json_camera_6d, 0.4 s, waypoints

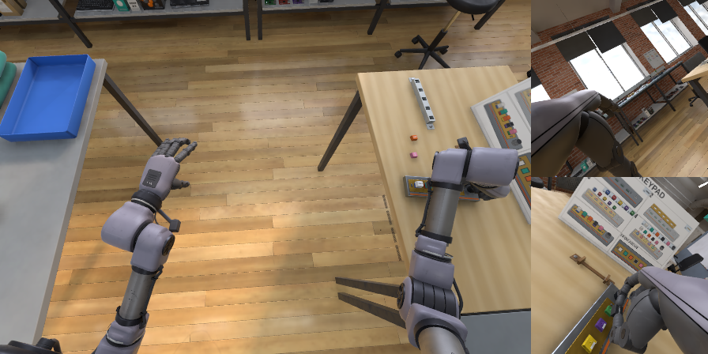R 564 27 659, 0 36 93, 100 -7 3, 5, tips 15 31 108, 22 57 110, 5 45 62, -12 42 56, -28 40 52. L -212 -34 630, 22 -27 94, -20 93 32, 96, tips 15 12 123, 26 -105 124, 5 -106 125, -16 -106 122, -40 -102 103. Base. Camera 683, 0 -36 -93
{"right": {"position": [0.564, 0.027, 0.659], "rotation": [-0.073, -0.931, 0.358, 0.997, -0.068, 0.026], "gripper": 0.005, "thumb": [0.015, 0.031, 0.108], "index": [0.022, 0.057, 0.110], "middle": [0.005, 0.045, 0.062], "ring": [-0.012, 0.042, 0.056], "little": [-0.028, 0.040, 0.052]}, "left": {"position": [-0.212, -0.034, 0.630], "rotation": [0.955, 0.256, -0.149, -0.199, 0.927, 0.317], "gripper": 0.096, "thumb": [0.015, 0.012, 0.123], "index": [0.026, -0.105, 0.124], "middle": [0.005, -0.106, 0.125], "ring": [-0.016, -0.106, 0.122], "little": [-0.040, -0.102, 0.103]}, "base": [0.000, 0.000, 0.000]}

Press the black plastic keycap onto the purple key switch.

{"right": {"position": [0.550, 0.028, 0.671], "rotation": [0.212, -0.910, 0.356, 0.977, 0.196, -0.079], "gripper": 0.000, "thumb": [0.016, 0.040, 0.105], "index": [0.021, 0.049, 0.105], "middle": [0.005, 0.045, 0.062], "ring": [-0.012, 0.042, 0.056], "little": [-0.027, 0.040, 0.051]}, "left": {"position": [-0.212, -0.034, 0.630], "rotation": [0.955, 0.256, -0.151, -0.199, 0.927, 0.317], "gripper": 0.096, "thumb": [0.015, 0.012, 0.123], "index": [0.026, -0.105, 0.124], "middle": [0.005, -0.106, 0.125], "ring": [-0.016, -0.106, 0.122], "little": [-0.040, -0.102, 0.103]}, "base": [0.000, 0.000, 0.000]}
